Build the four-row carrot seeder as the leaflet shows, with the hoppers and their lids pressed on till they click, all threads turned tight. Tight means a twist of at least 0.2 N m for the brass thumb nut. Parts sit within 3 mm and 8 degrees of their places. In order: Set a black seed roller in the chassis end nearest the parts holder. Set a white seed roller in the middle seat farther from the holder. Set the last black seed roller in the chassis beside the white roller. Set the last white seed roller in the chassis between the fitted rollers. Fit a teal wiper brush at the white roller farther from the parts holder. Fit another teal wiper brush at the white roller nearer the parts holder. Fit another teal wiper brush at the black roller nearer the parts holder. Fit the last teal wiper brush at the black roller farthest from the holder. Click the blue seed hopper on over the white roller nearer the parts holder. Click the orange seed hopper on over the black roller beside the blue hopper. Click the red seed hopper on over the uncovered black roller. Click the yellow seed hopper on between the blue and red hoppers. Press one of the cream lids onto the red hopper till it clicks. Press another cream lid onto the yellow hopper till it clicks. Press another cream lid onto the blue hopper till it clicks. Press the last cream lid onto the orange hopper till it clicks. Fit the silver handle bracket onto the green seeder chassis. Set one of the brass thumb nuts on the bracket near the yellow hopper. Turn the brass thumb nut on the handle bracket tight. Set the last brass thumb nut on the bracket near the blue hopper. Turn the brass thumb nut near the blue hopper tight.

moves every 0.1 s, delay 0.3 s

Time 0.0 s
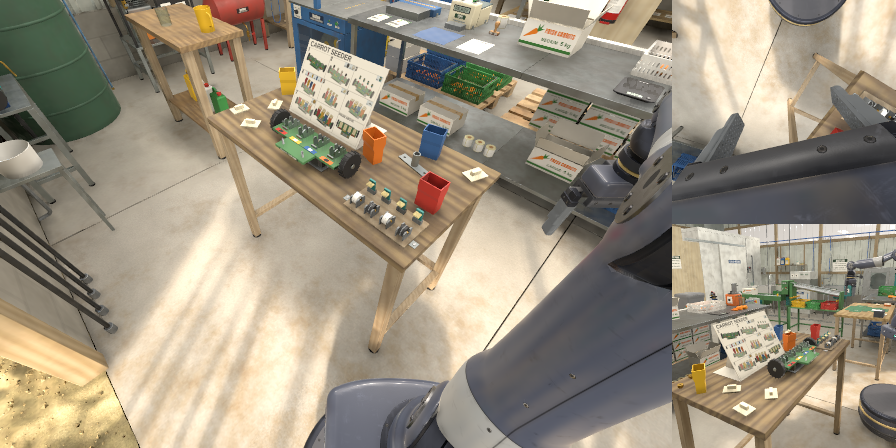C549 R610603333501600501400500504110e553526272

hold
B502502499
B506508497
B511516495
B517524492
B522531489
B527538487
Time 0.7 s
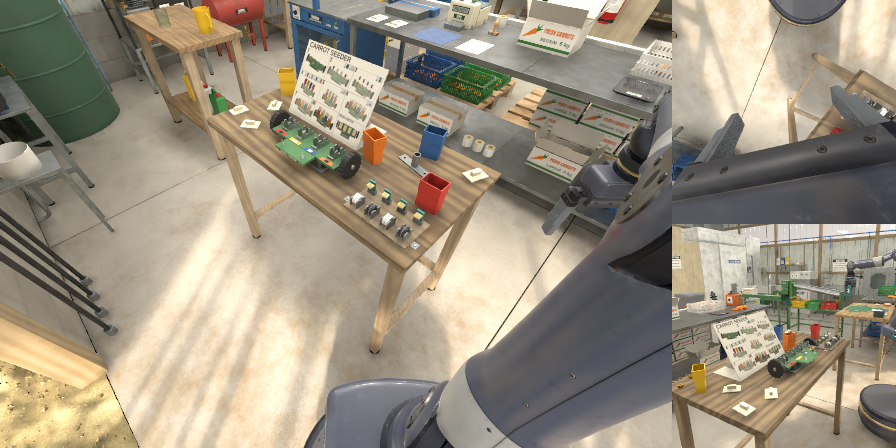C549 R610603333500600501400500504110e553527273

B531543486
B534547484
B537551483
B538552482
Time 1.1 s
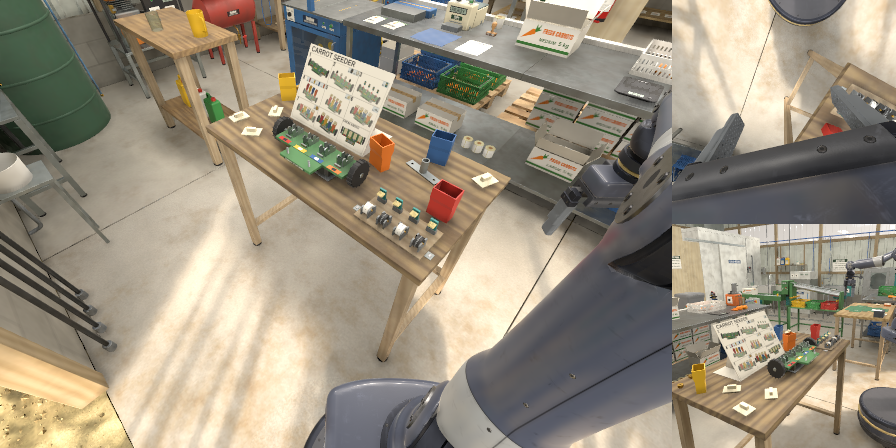C549 R610603333500600501400500504110e553526272

B540555481
B540555481
B539553482
B537551483
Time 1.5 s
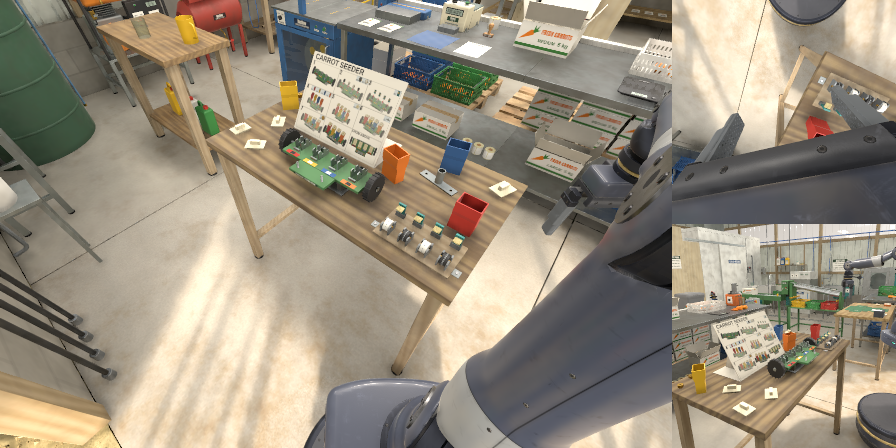C549 R610603333500600501400500504110e553526272

B534547484
B531543485
R501500499 B527536487
B522530489
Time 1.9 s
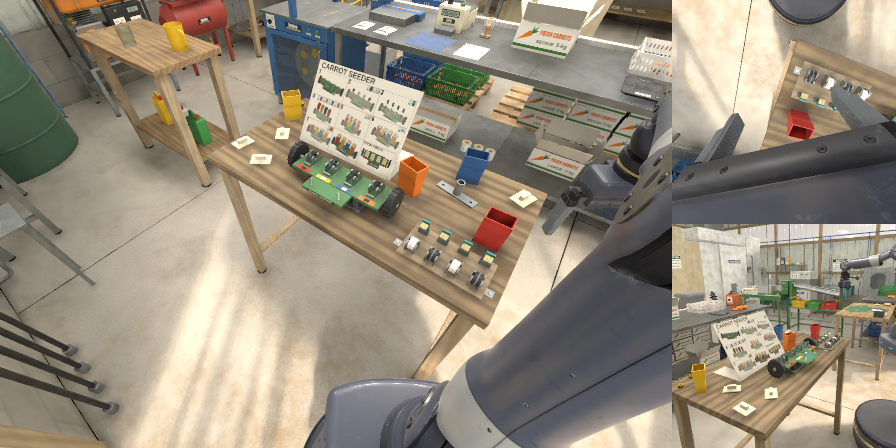C549 R610603333501600501400501504110e554526272

B516523492
B511516495
B506508498
B504504496
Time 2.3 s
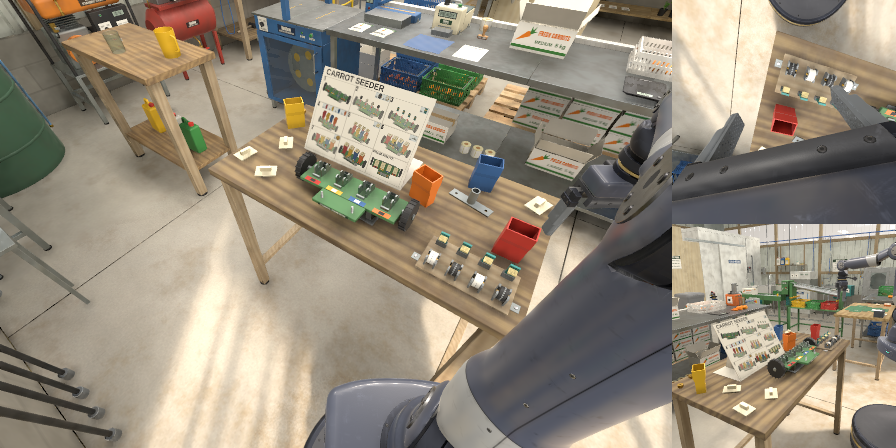C550 R610603333501600500400501504110e554526272

B508507486
B518515473
B527523460
B535529448
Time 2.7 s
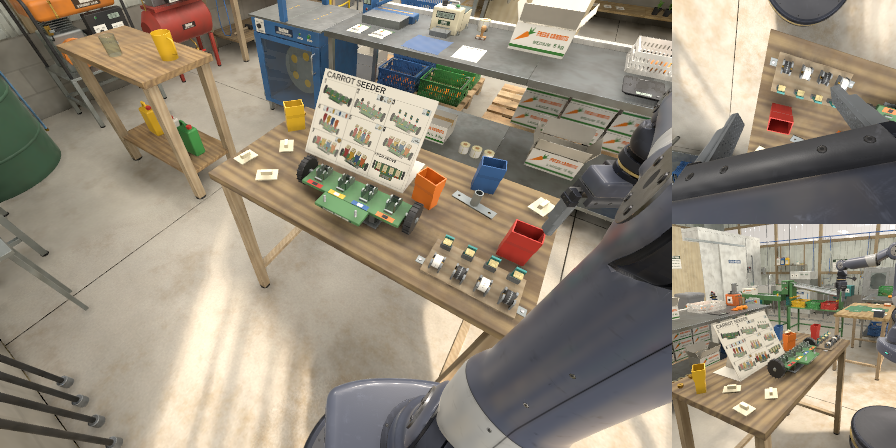C549 R610603333500600501400500504110e553527273

B540533440
B546536432
B549538428
B549538428
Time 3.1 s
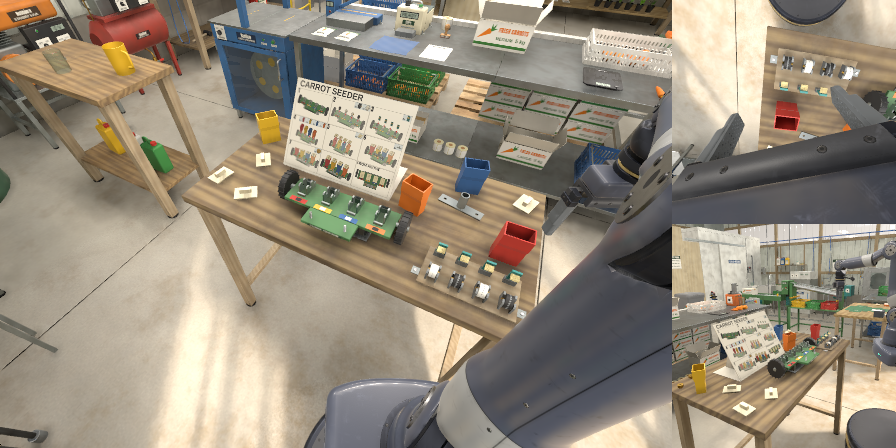C549 R610603333500600501400500504110e553526273

B547537430
B546536431
B541533439
B535529447
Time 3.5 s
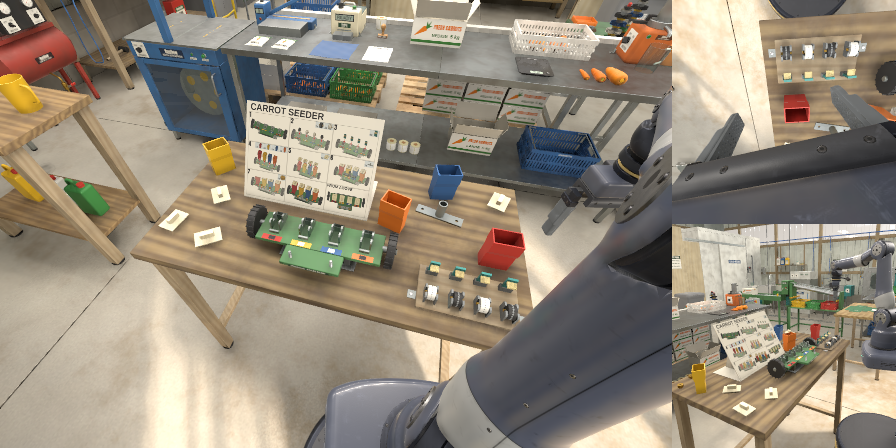C549 R610603333500600501400500504110e553526272

B528523458
B519515471
B510508485
hold
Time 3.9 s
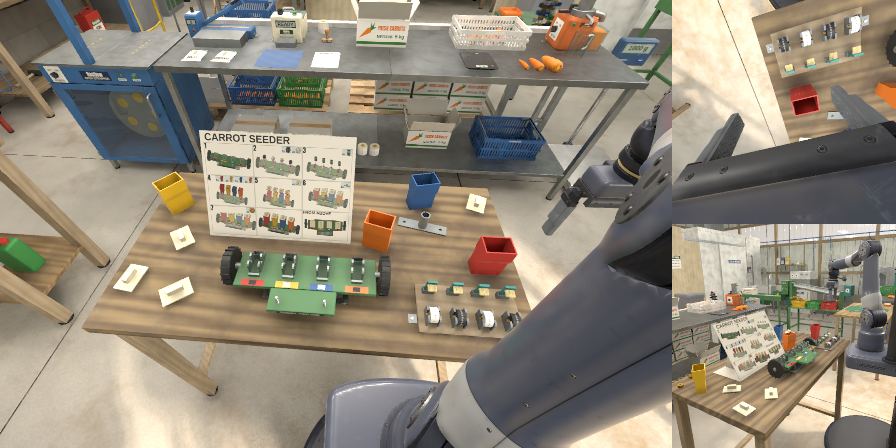C549 R610603333501600501400501504110e554526272

hold
hold
hold
hold
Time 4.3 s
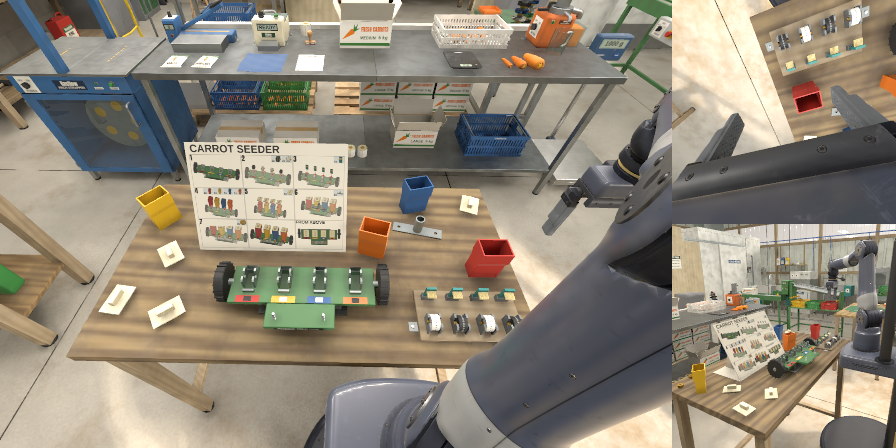C549 R610603333500600501400500504110e553526272

R499508497500500500460
R498518494500500500460
R497531491500500500460
R496540488500499500460
R496545487500499500460
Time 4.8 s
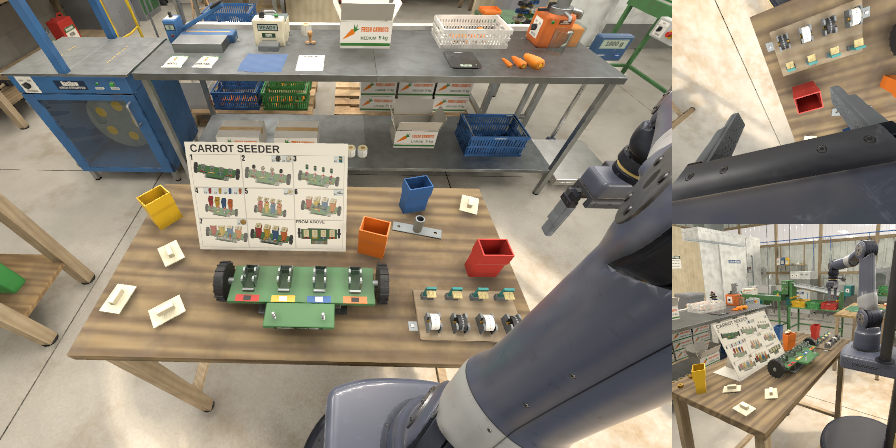C549 R610605332500600501400500504100e553526272

R495546486500500500460
R495545487500500500460
R495546487500500500466
R496547487
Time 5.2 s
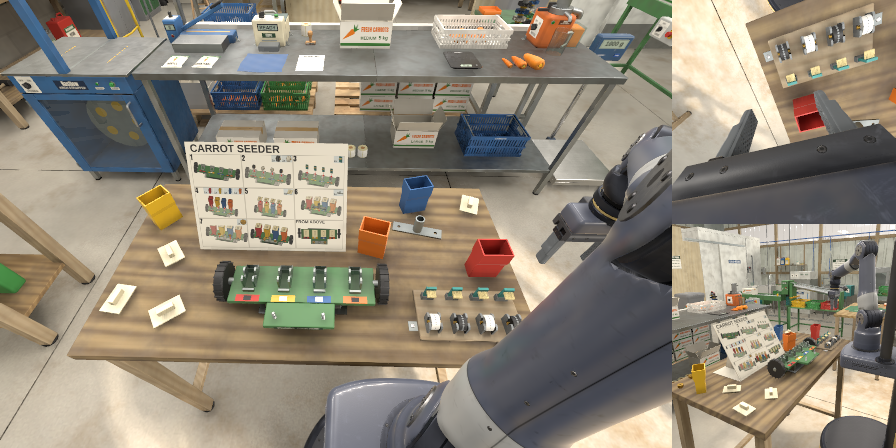C549 R608624328500600500400500503064e555527274

R496542488500499500500
R497533492
R499522496
R499511498
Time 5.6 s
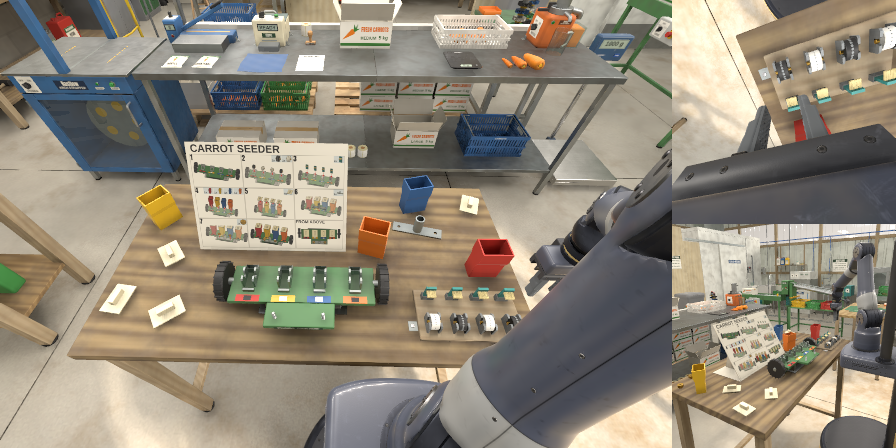C549 R606644322500600500400500503028e561529279

hold
hold
hold
hold
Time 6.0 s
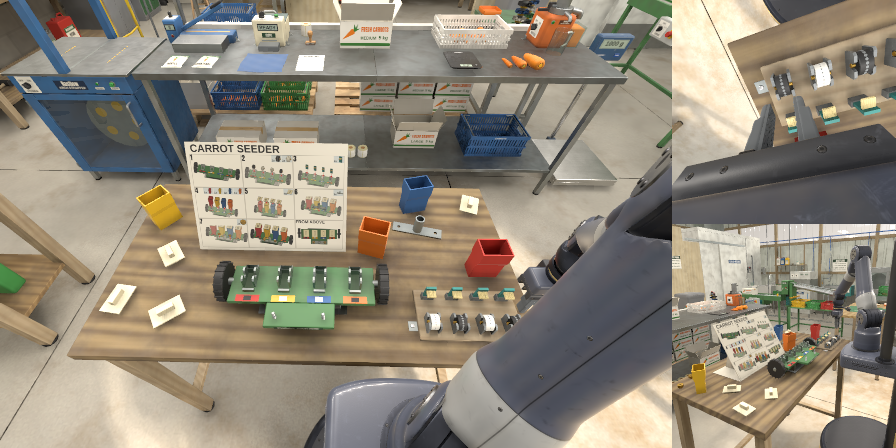C549 R606653320500600500400500502025e564531281

hold
R501508499
R501517499
R500524499
R500528499
R500522499
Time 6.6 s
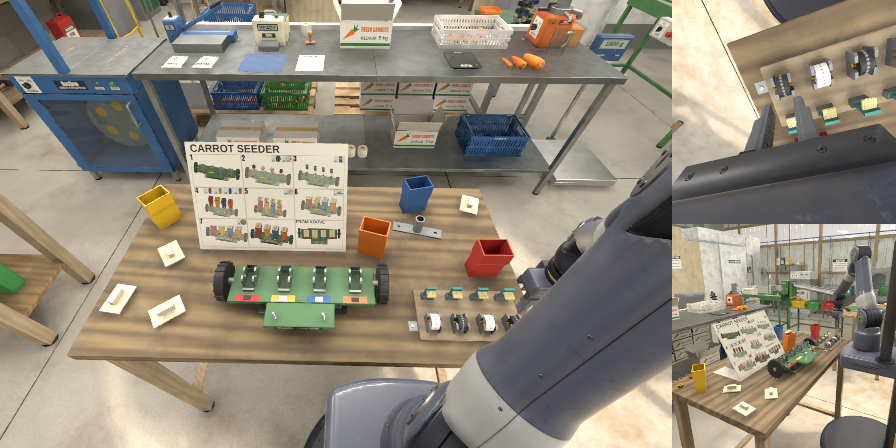C549 R606655320500600500400500502025e567532283

R500515499
R500508499
hold
R500500500
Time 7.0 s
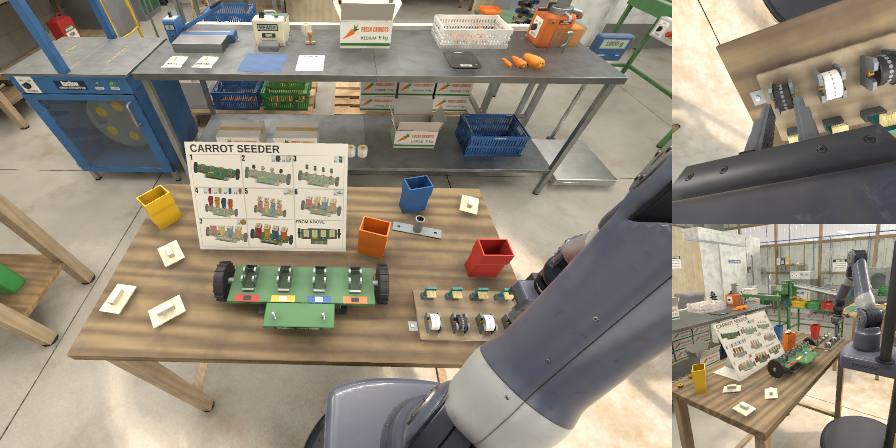C549 R606666320500600500400500502025e572536288

R500500500500500500474
hold
hold
hold
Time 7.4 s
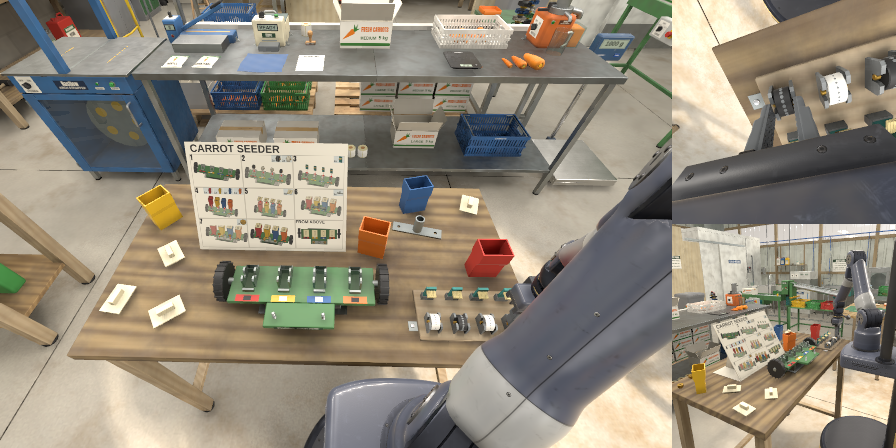C549 R606667320500600500400500502024e573536289

hold
hold
R500489500
R499477500
R494465501
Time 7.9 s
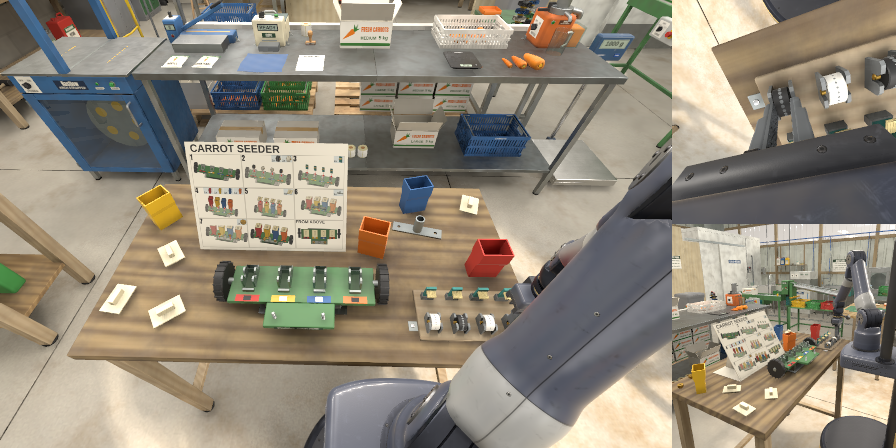C549 R606667320500600500400500502018e573536289

R486460503
R471469507
R457482510
R449488512
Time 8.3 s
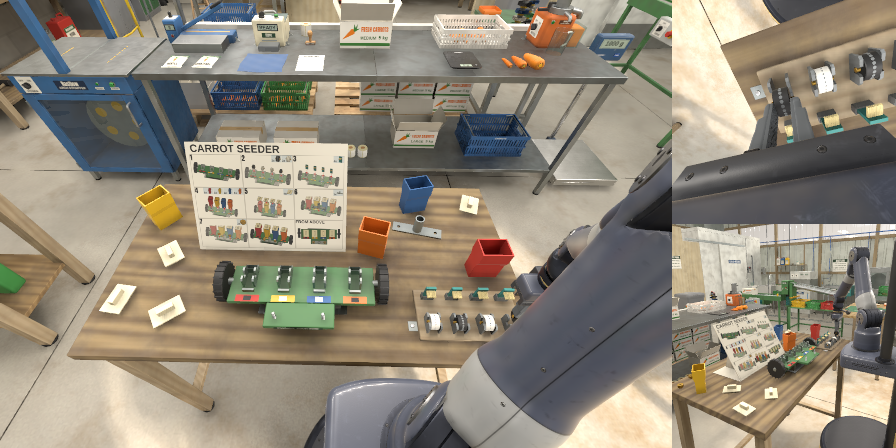C549 R603653321500600500400500502018e563530281

R448490512
R449492512
R449492513
R448491513
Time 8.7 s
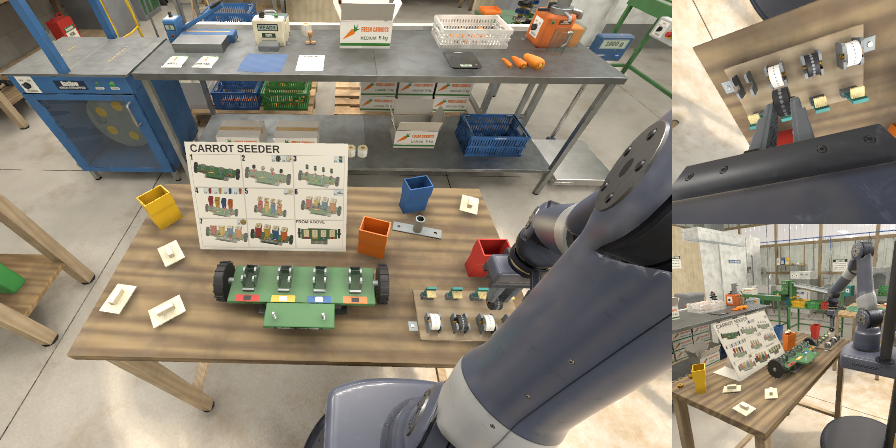C549 R582647326501600500400501502018e551527276

R448491513500500500500
R449492512
R449491513
R448491513
